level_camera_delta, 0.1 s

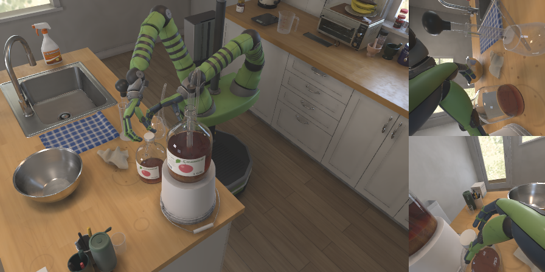R -194 889 928, 55 67 -49, -67 0 -74, 59, tips 15 4 146, 23 78 144, 6 77 144. L -123 931 1023, -10 64 -77, 99 0 -13, 118, tips 15 35 137, 23 -120 138, 6 -120 138. Camera 1125, 3 69 72, 100 -5 0

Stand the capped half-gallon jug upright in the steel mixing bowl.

R512518487500500500499t500500500i500501500m500500500 L548481538501500500500t500502499i500500500m500500500
